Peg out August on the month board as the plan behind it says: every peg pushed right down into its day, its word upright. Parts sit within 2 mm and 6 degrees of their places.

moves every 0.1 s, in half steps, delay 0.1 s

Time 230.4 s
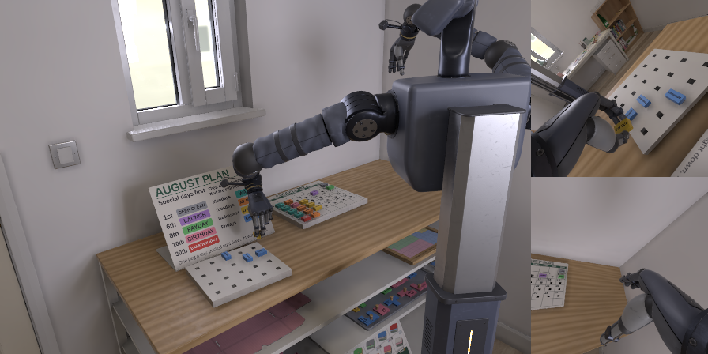C520 R630542641500600500500500600096t515488623i521606624m504606625r487607622l472604602e693529580 L486663563502600493475507597017t515470624i524438625m506438625r490457556l478458551e484584523

B500500470
R496500501 L498500497
R493500501 L496500495
hold
hold
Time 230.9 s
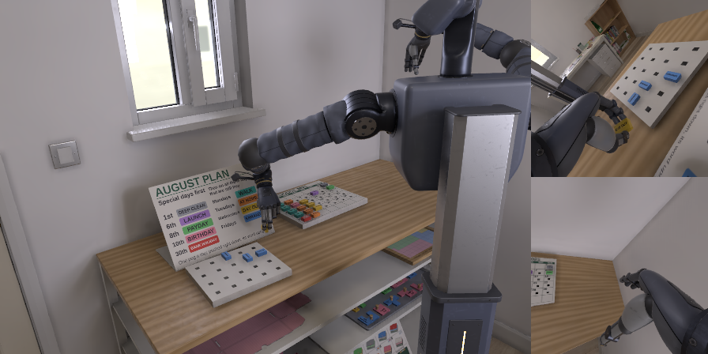C520 R637542640500600500505500600096t515488623i521606624m504606625r487607622l472604602e698529576 L490663570502600493481507598017t515470624i524438625m506438625r490457556l478458551e486584529

hold
hold
L516498500500492500500
L530498499500484500500
L553500499500472500500
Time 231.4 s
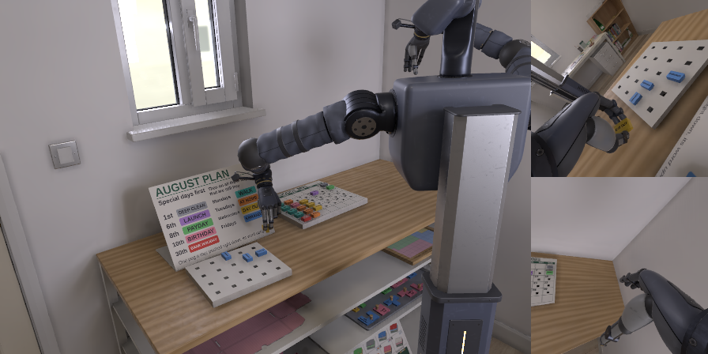C520 R637542640500600500505500600096t515488623i521606624m504606625r487607622l472604602e698528576 L493663570502600493475507596017t515470624i524438625m506438625r490457556l478458551e485584529

L575500502500458500500
L593500508500448500500
L604498515500440500500
L606498521500436500500
L599500526500434500500
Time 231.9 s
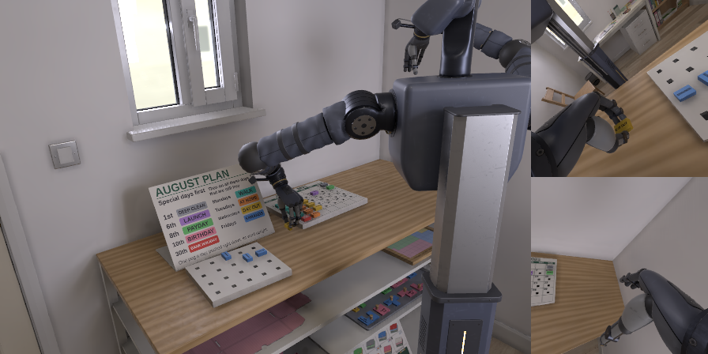C520 R637542640500600500505500600096t515488623i521606624m504606625r487607622l472604602e698528576 L517663573504600494432507573017t515470624i524438625m506438625r490457556l478458551e486587527

L593500534502434499500
L588500540502436499500
L579500545502436499500
L570498550502434499500e503508498
L559500556502434499500e504508499
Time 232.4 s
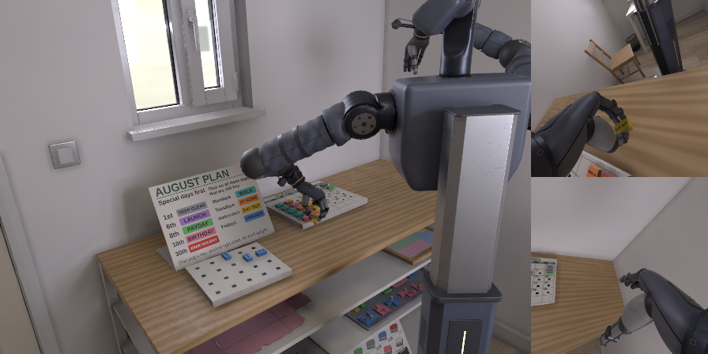C520 R637542640500600500505500600096t515488623i521606624m504606625r487607622l472604602e698528576 L540663584506600498403507522017t515470624i524438625m506438625r490457556l478458551e487590525

L550500560502436499500e506510501
L539500563502436499500
L532500567503434500500
L522500570503434500500
L512500570503436500500
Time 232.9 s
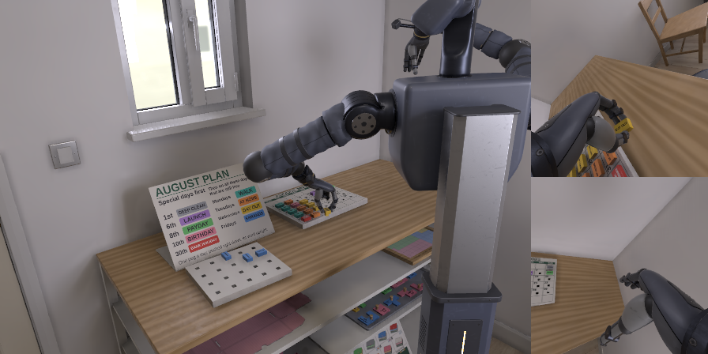C520 R637542640500600500505500600096t515488623i521606624m504606625r487607622l472604602e698528576 L550663601507600502408507462017t515470624i524438625m506438625r490457556l478458551e490594527

L500498568503438500500
L495498568503442500500
L486500567501442502500
L482500568501442502500
L474500571501440502500
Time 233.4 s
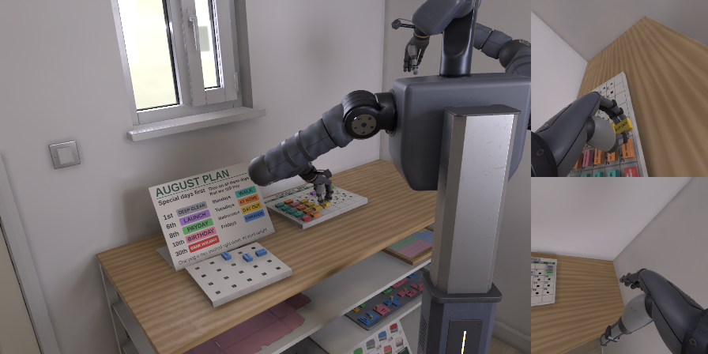C520 R637542640500600500505500600096t515488623i521606624m504606625r487607622l472604602e698528576 L549663617505600504437507423017t515470624i524438625m506438625r490457556l478458551e493597529

L466500573501436502500
L460500572501434502500
L456500573502434503500t500485496m500506498
L453500573501434504500
L453500573500434503500
